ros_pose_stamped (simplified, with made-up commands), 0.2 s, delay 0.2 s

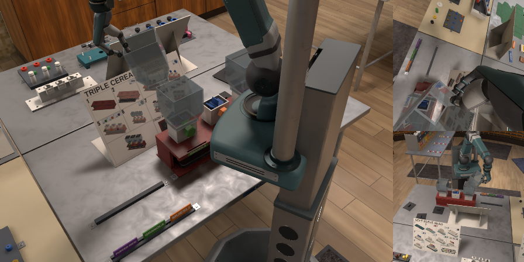R 499 83 1253, -48 -40 -78, 57 53 -63, 0, tips 16 37 123, 23 51 125, 5 52 125. Base. Camera -217 823 1811, 40 -63 -66, -86 -51 -4
pose: {position: {x: 0.4985, y: 0.0829, z: 1.2531}, orientation: {x: -0.384, y: -0.862, z: 0.299, w: 0.145}}
gripper: {position: 0.0000}
thumb: {thumb_x: 0.0156, thumb_y: 0.0372, thumb_z: 0.1233}
index: {index_x: 0.0228, index_y: 0.0515, index_z: 0.1246}
middle: {middle_x: 0.0047, middle_y: 0.0523, middle_z: 0.1248}
base: {forward: 0.0000, left: 0.0000, turn_left: 0.000}

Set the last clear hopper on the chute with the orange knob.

pose: {position: {x: 0.4535, y: -0.0135, z: 1.2664}, orientation: {x: -0.514, y: -0.791, z: 0.276, w: 0.184}}
gripper: {position: 0.0001}
thumb: {thumb_x: 0.0174, thumb_y: 0.0540, thumb_z: 0.1171}
index: {index_x: 0.0201, index_y: 0.0395, index_z: 0.1189}
middle: {middle_x: 0.0049, middle_y: 0.0458, middle_z: 0.1215}
base: {forward: 0.0001, left: 0.0000, turn_left: 0.000}
